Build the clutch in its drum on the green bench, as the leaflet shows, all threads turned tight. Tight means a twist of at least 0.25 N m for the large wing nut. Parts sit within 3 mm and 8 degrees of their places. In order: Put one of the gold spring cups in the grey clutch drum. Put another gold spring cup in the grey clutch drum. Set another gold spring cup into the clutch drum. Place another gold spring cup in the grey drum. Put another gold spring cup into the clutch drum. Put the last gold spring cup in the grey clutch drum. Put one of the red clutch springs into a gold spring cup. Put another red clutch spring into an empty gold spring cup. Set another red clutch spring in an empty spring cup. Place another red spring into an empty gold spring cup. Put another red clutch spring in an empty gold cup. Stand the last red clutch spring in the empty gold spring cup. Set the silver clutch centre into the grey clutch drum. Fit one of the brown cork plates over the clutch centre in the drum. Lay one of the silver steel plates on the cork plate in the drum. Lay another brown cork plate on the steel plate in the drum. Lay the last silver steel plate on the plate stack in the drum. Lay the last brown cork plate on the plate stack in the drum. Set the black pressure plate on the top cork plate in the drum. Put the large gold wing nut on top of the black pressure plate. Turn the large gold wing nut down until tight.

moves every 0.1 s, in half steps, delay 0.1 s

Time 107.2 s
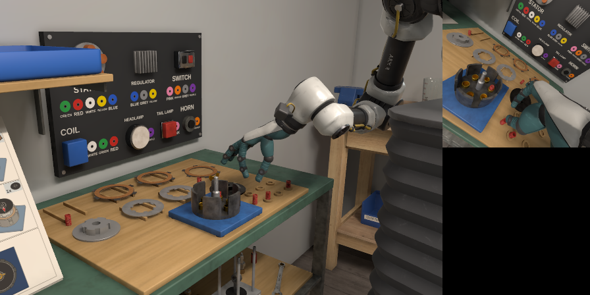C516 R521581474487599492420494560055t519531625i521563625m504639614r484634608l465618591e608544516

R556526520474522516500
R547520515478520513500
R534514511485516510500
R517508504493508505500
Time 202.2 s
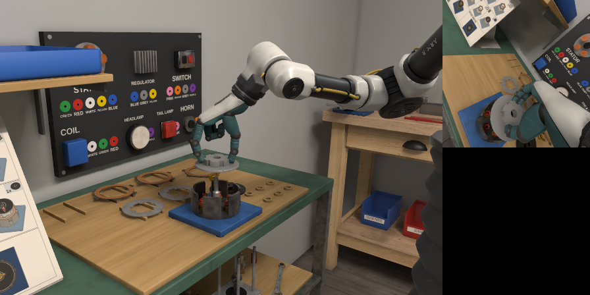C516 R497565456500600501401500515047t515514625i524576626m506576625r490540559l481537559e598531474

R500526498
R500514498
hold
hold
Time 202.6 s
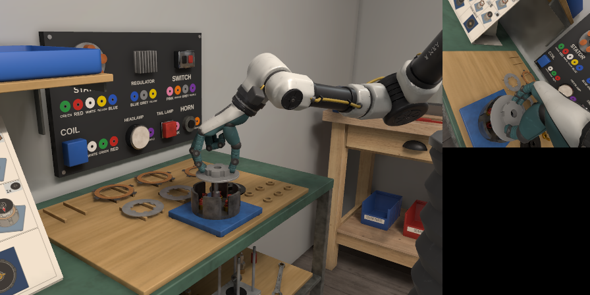C516 R497569456500600501401500515047t515514625i524576626m506576625r490540559l481537559e599534471

hold
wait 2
R495498497
hold
R497498496
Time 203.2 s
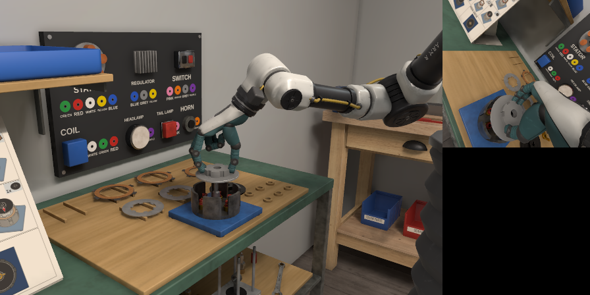C516 R497570456500600501401500515047t515514625i524576626m506576625r490540559l481537559e598535470

hold
hold
R498502498500500502500
R498508498
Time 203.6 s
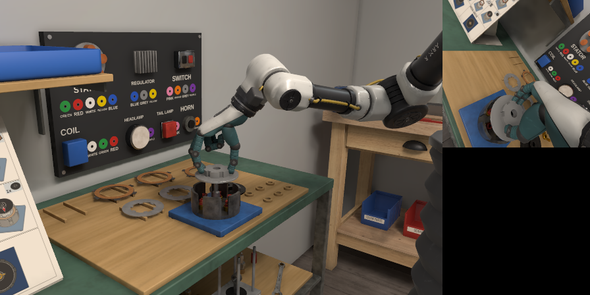C516 R496570456500600501401500515047t515514625i524576626m506576625r490540559l481537559e598536470

R498518498500500502500
R499526496
R500528498
R499524496
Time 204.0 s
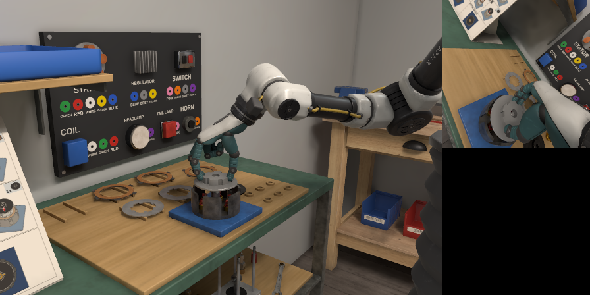C516 R496576456499600501401499515047t515514625i524576626m506576625r490540559l481537559e599540466

R500518498
R500516498
R502516498
R500514498
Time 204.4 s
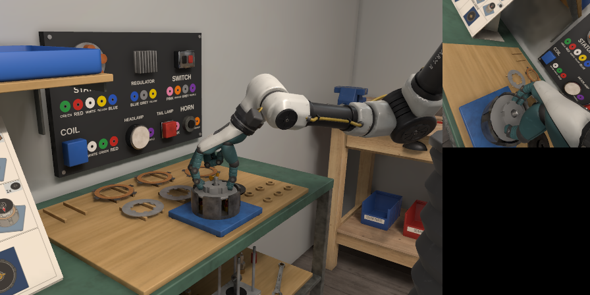C516 R496580456499600501401499515047t515514625i524576626m506576625r490540559l481537559e600543463

R500508498
hold
hold
R500498498t500506500i500497500m500497500l500499501
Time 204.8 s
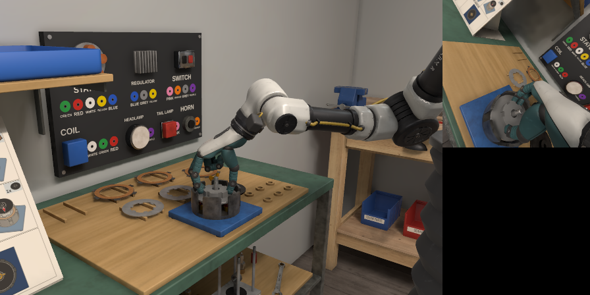C516 R496582456499600501401499515047t515514625i524576626m506576626r490540559l481536559e600543462

Rt500499500i500499500m500499500l500501500
Rt500498500i500502500m500502500l500501500
Rt500496500i500504500m500505500l501500500
Rt500497500i500505500
Rm500504500l501500500
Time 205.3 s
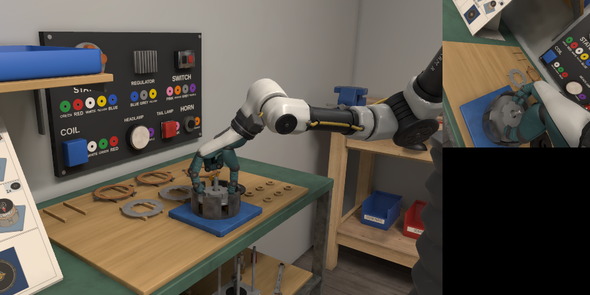C516 R496582456499600501401499515055t515509625i524581626m507579625r490540559l480536559e600543462

Rt500500499m500504500
Rt500501500m500504500
Rm500505500
R500498498
R502498498m500505500
hold
Rm500504501
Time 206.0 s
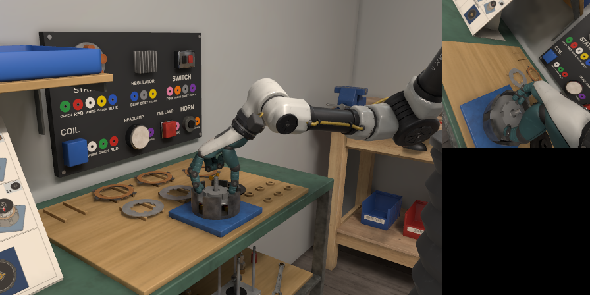C516 R497582456499600501401499515056t515510625i524581626m507582625r490540559l480537558e601543462

hold
hold
R498474498
R498450498
R500440498i500502500m499500500r500500502l500501500
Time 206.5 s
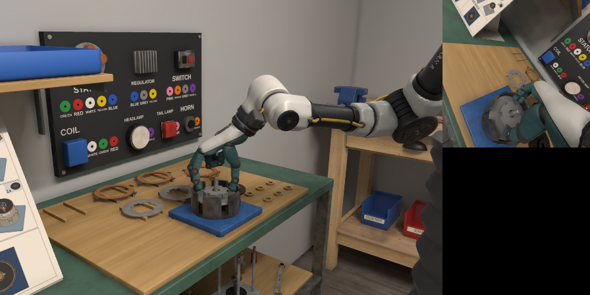C516 R496576456499600501401499515058t515510625i524581626m507585626r490540559l480537558e600540466

R501446496t500501500m500498500l499501500
R499466496i500501500
Ri500500499m500498499r500500502l500501500
hold
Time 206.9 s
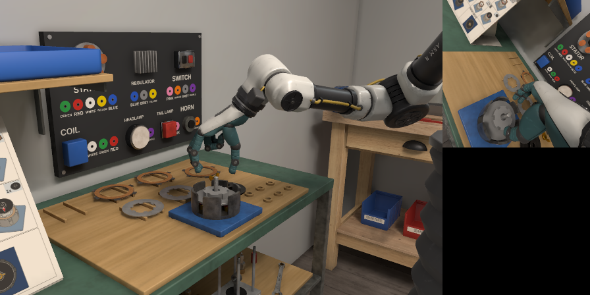C516 R497570456499600501401499515057t515511625i524583625m506582625r491540562l479538559e599535470

R500498498r500500502l500501501
Rr500500502 B501499500
Rl500501501 B506494500
Rr500500502 B515484500
B525473500
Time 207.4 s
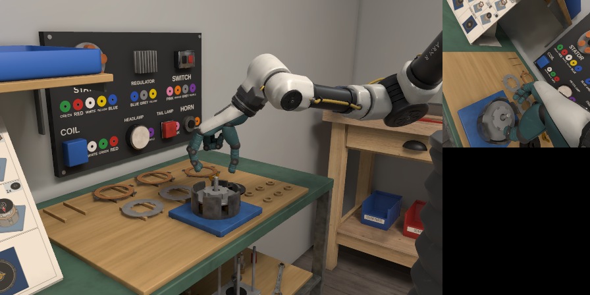C516 R495569457498600502401498515056t515511625i524583625m506582625r491540564l479539560e595535473

Rr499500502 B533465500
B538461500
Rr500500501 B539460501
B536463501
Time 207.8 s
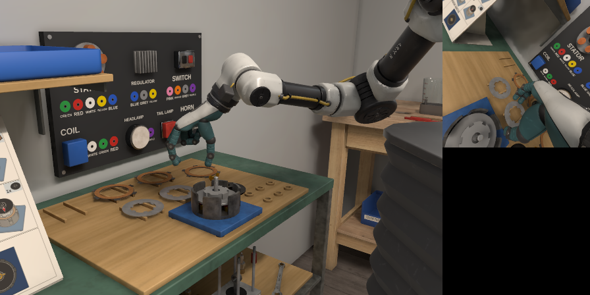C516 R478570472499600501401499515056t515511625i524583625m506582625r490540566l479539560e578535488

B528471500
B518481500
B508492500
hold
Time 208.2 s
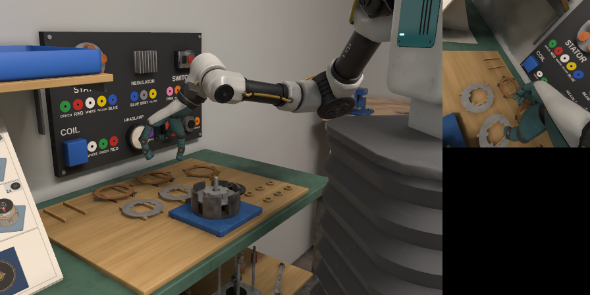C516 R465570482499600501401499515056t515511625i524583625m506582625r490540566l479539560e568535496

hold
hold
hold
hold
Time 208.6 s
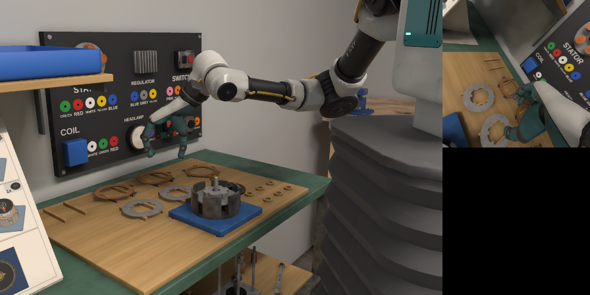C516 R467569480499600501401499515056t515511625i524583625m506582625r490540566l479539560e568535495

hold
hold
hold
R501496496
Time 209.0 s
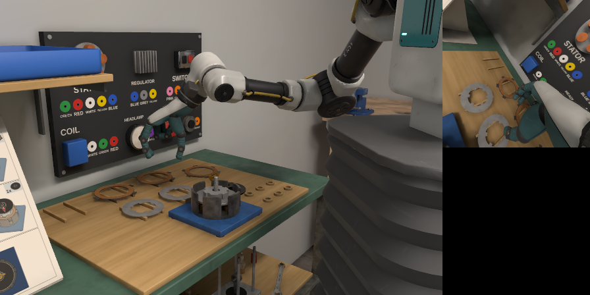C516 R466570481499600501401499515056t515511625i524583625m506582625r490540566l479539560e568535496

Rt500498500i499503501m500496499
Rt500492501i497510502m499480490
Rt500484500i494516500m499466472
Rt501481498i494518497m500469457
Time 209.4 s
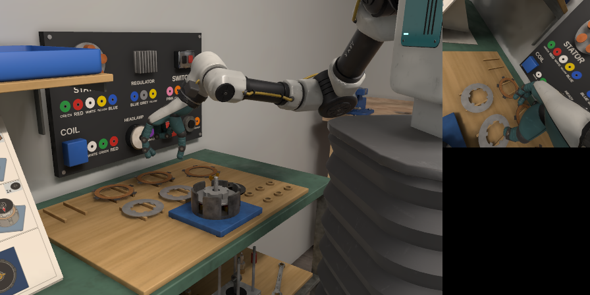C516 R466570481499600501401499515059t515505625i522591627m505568618r490540566l479539560e568535496

Rt501486498i495512497m501483466
Rt500492498
Rm500498493
Ri499500500m500500495
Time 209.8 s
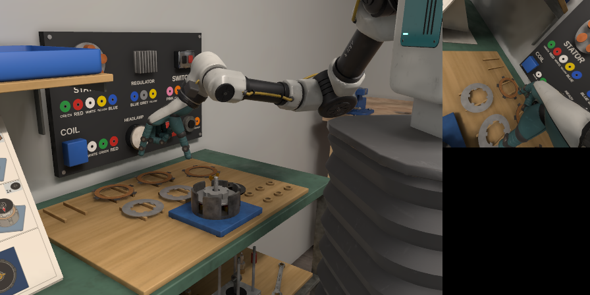C516 R466570481499600501401499515071t515488623i516606624m506543579r490540566l479539560e568535496

hold
hold
R503508520t500515502i500485502
R509520545t500517500i500489502
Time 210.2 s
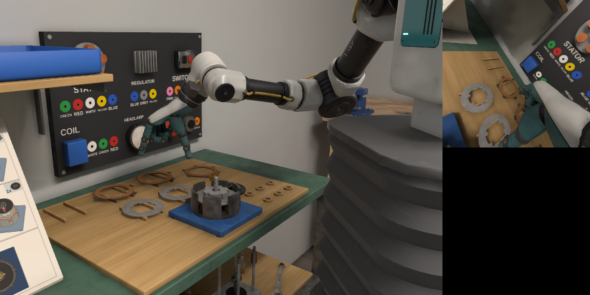C516 R466570481499600501401499515070t515488623i515605624m506543575r490540566l479539560e569533497

R514530569t500515497i500486497
R516538582500500502500t500510491i500489490
R515540589t501511484i501487483
R515540589498500502500t501510486i501490486
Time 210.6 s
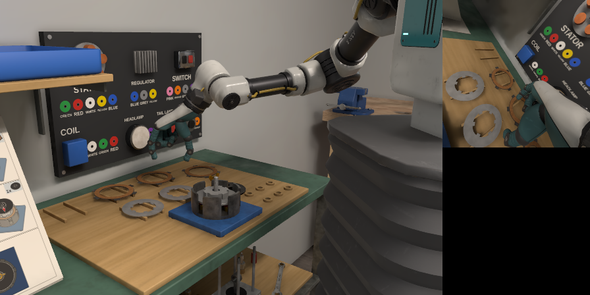C516 R469578497499600501401498515039t515509618i515584619m506543575r490540566l479539560e572515509

R517540588t501511491i501490492
R517540588500500502500t499501499i499500501
R517540588t500507498i501495498m500500498r500501498l500500498
R517538584t500503499i500496499m501500500r500501500l500500499
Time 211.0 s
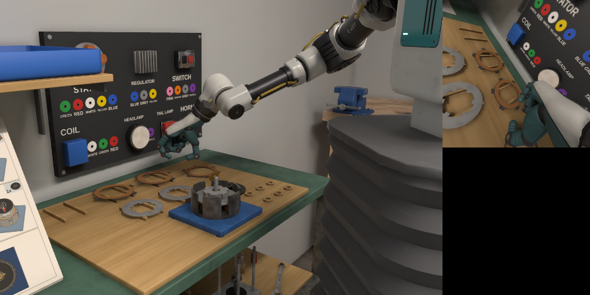C516 R472587517498600501401497515025t516519607i516575609m506543574r490540566l479539560e573510511

R514530569500500502500i501496499
R509520547t500499500i500498500r500500501l500500501
R506510523t501504499i501494498m500500497r500500498l500500499
Rt500499500i500498500m499500500r500499500l500500501
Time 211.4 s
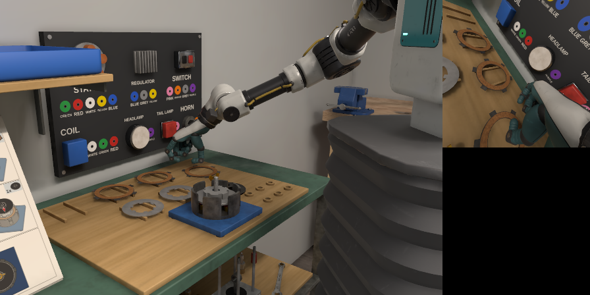C516 R474594531497600500401497515019t516522606i517570607m507543574r490541566l479539559e572514510

R501496496t501500501i500502501
Rt500499501
R501498496
R500508498
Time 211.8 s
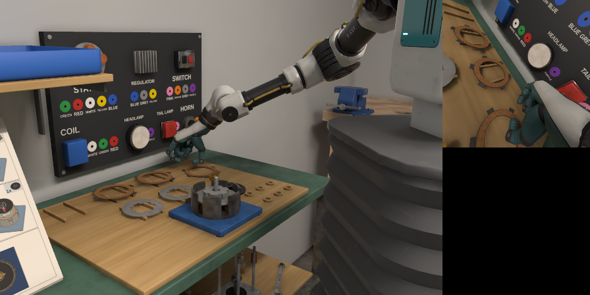C516 R474594531497600500401497515019t517523607i517570608m506543574r490540566l478539560e572514510

R500520500
R500526500
R500522498
R499512496
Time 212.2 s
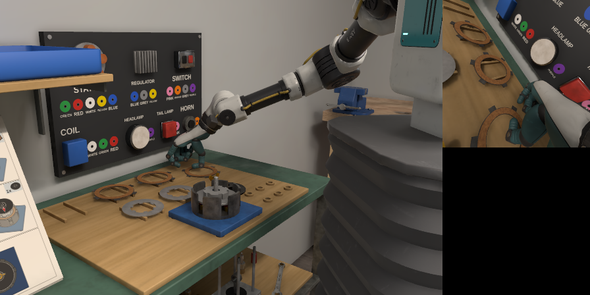C516 R474599532497600500401497515019t517523607i517571608m506543574r490540566l478539560e571521506

hold
hold
hold
Rt501505500i500495500
hold
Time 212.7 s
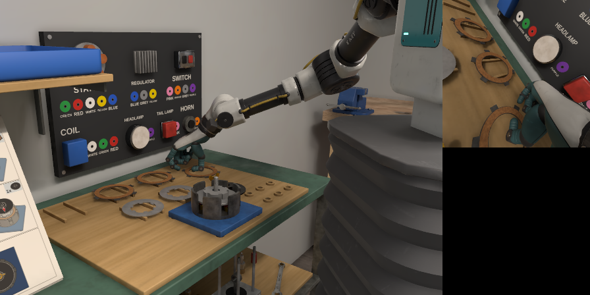C516 R474600531497600501401497514018t516523606i517571608m506543574r490540566l478539560e571522505

Ri500495500
Ri501495500
Ri501495500
Rt501502500i501495500
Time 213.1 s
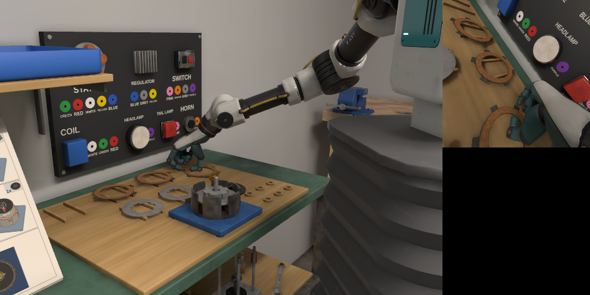C516 R474600531497600501401496514010t517528606i518564608m506543574r490540566l478539560e571522505

Rt500503500i500495500
Rt500504500i500495500
Rt500501500i500498499
Rt501504498i501496497m500500498r500501498l501500498
Rt501507497i502493496m500500497r500500497l501500497
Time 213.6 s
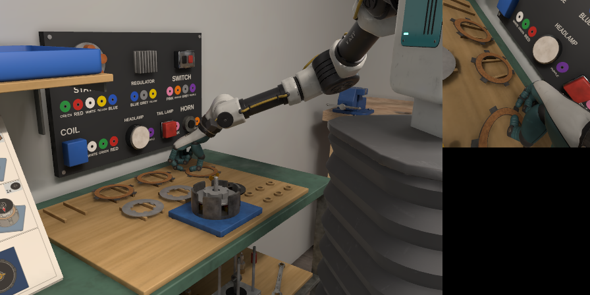C516 R474600531496600501401496514008t517529607i518561608m506543574r490540566l478539560e571522505

Rm500500497
Rt500506497i501491496m500500497r500500497l501500497
Rm500500497r500500497
Rm500500497l500500498
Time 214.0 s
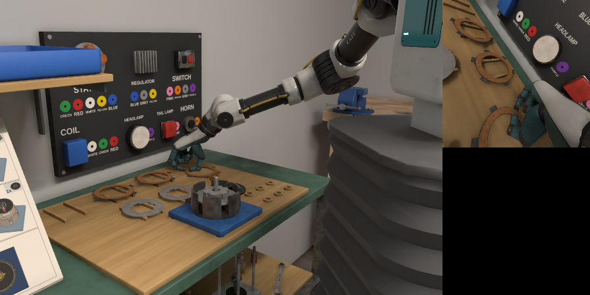C516 R474600531496600501401496514007t518530607i518562608m506543570r491540562l479539556e571522505

Rm500500497r500500497l500500498
hold
Ri502492496m501500497l501500502
Rr499500499
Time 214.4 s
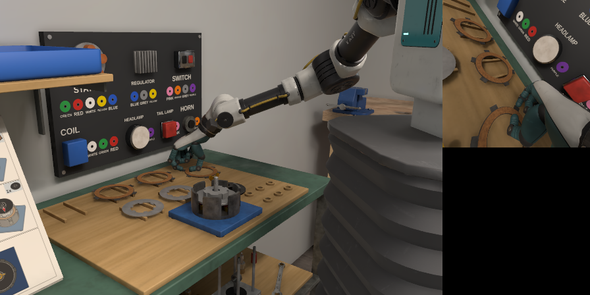C516 R474600531496600501401496514007t518530607i518562608m506543566r491540559l479539554e571522505

Rm500500499
Rl501499501
hold
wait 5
R502488498
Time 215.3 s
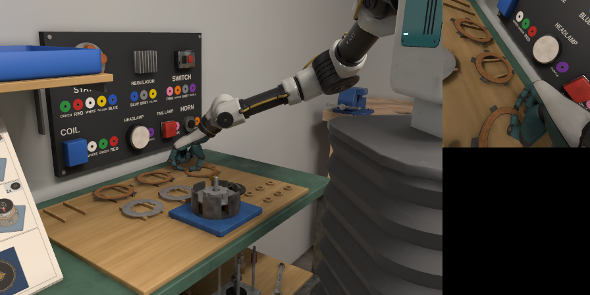C516 R474600531496600501401496514007t518530607i519562608m506543565r490540559l480538556e571522505

R502476498
R500464498
R499460496
R501472496
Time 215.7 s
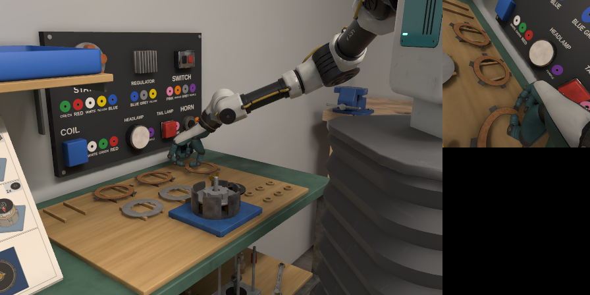C516 R474594532496600501401496515007t518530607i519562608m506543565r490540559l480538556e572515509

hold
hold
hold
R501482494
R500470486500500498500
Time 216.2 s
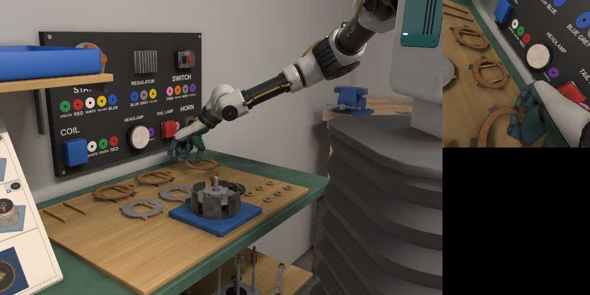C516 R474593531496600500401496515007t518530607i519562608m506543565r490540559l480538556e572512511

R500468462499500494500
R500472433499500492500
R499470409499500490500
R499464395498500488500
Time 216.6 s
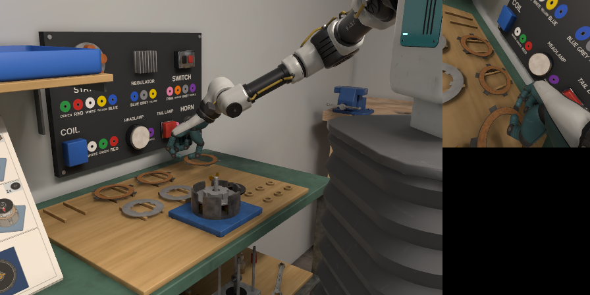C516 R474587522501600500401501515007t518530607i519562608m506543565r490540559l480538556e571504513

R498462391498500486500
R500464391496500486500
R502468389496500486500
R506470390498500486500
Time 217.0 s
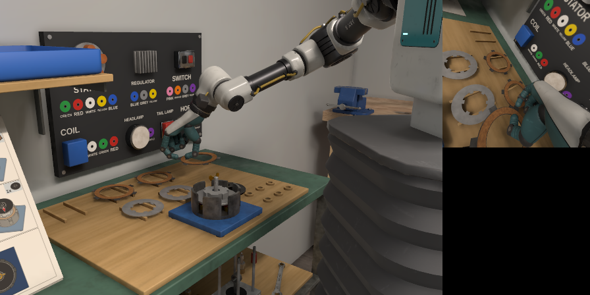C516 R474580499510600498402510515007t518530607i519562608m506543565r490540559l480538556e571513510

R512474389498500484500
R520478392495500482500
R531484394495500481500
R536490400497500480500
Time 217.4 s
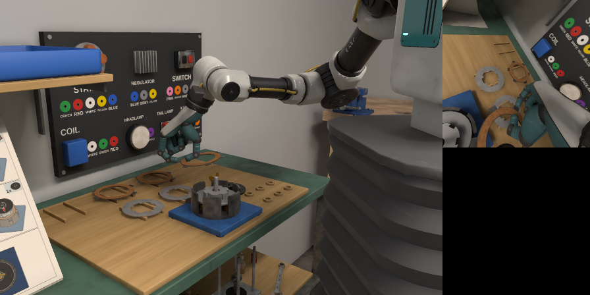C516 R478575475521598496403521515007t518530607i519562608m506543565r490540559l480538556e568539492

R532496416497500482500
R525500436498500486500
R517514463499500490500
R510526482
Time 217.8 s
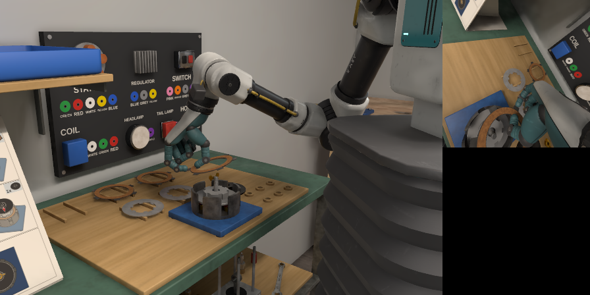C516 R485575459531595494406531514007t518530607i519562608m506543565r490540559l480538556e565553472

R503532495
R502528498
R500516498
hold
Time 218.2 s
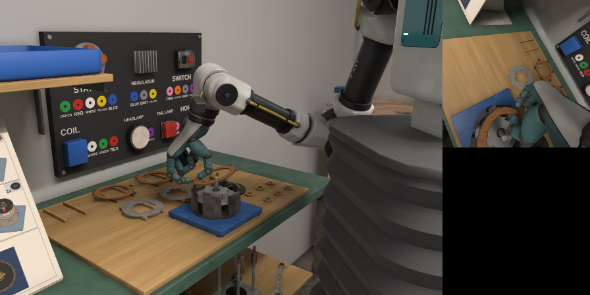C516 R486581458532594493407533514007t518530607i519562608m506543565r490540559l480538556e567555468

R500498498
hold
R502500498
R502506498498502500500
R502512498
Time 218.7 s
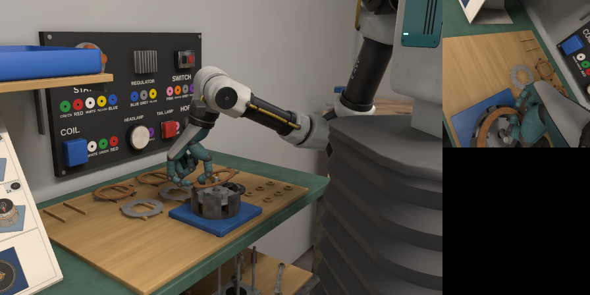C516 R486582458532594493407533514007t518530607i519562608m506543565r490540559l480538556e568555468

R502514498498502500500
R501512496
hold
hold
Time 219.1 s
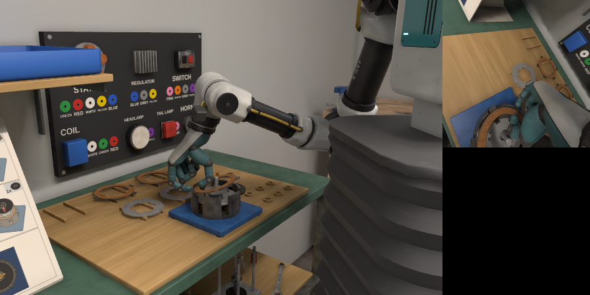C516 R486585458532594491407533515007t518530607i519562608m506543565r490540559l480538556e569555468

hold
Rt500503498i501496498l500500501
R500498498t499500500i500499500l500500501
Rt500498500i500502500l501500500
Rt500495500i500505500l501500500
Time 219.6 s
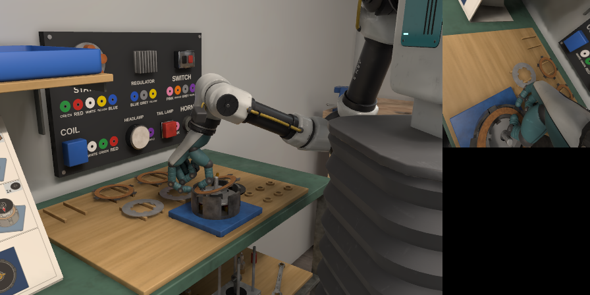C516 R486585458532594492407533515007t518530607i519562608m506543565r490540559l479538557e569555468

Ri499507500m500500502r500500502
Rt500495500i499505500m500500505l500500501
Rt499495500m500500506r500501504l500501502
Rm500500506r500501504l500501502
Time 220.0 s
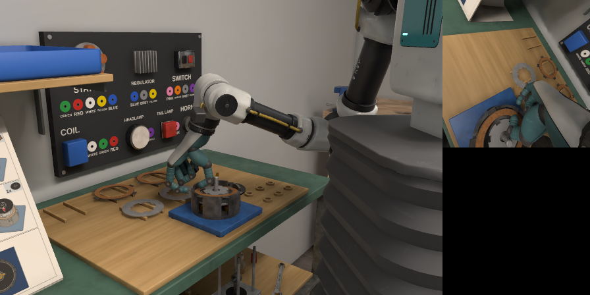C516 R486585458532594492407533515012t518528606i518568608m506543569r490539560l479538557e569555468

Rt499495501i499499500
Rm500500503r500500502l500500501
Rt500495501r500500502
Rt500494501r500500502
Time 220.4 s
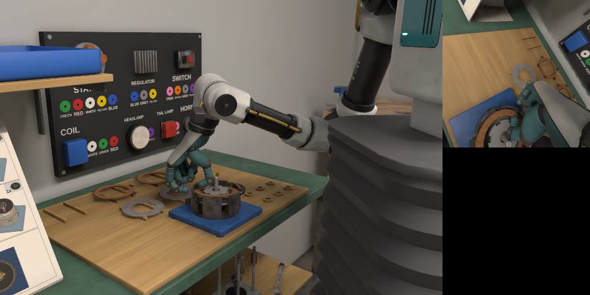C516 R485585458532594492407533515013t517527606i517568608m506543574r490540565l478539559e569555468

hold
hold
R506482497
R506468497t499494501
R504462497
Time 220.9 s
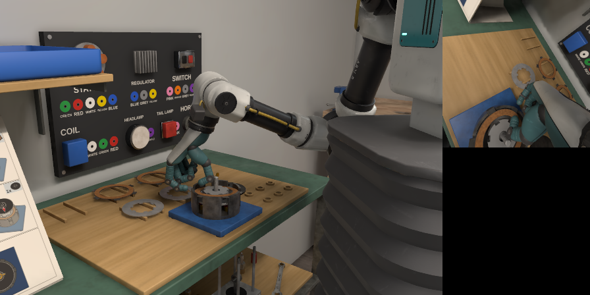C516 R485582458532594492407533515014t517526606i517568608m506543574r490540566l478539559e568554469

R503464495t500494501
R502476498t501501500
R500490498t501504500
hold
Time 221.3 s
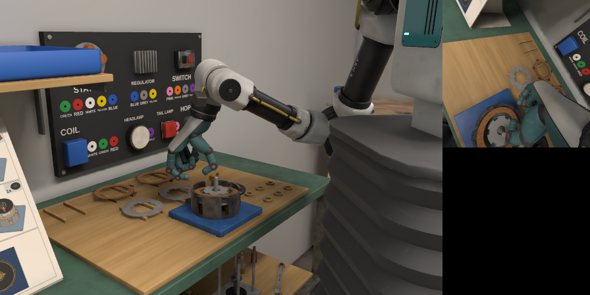C516 R486577458532594492407533515017t517523607i517568608m506543574r490540566l478539559e567553471

hold
R515496490500490500500
R531496479502480498500
R548496473502472498500
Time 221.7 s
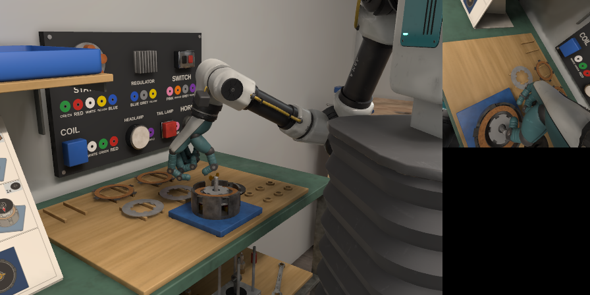C516 R489577457533594494406533508015t517525607i517568608m506543574r490540566l478539559e569553471

R557496465501464496500
R561494465503462495500
R561494463503462495500
R559496465501464496500
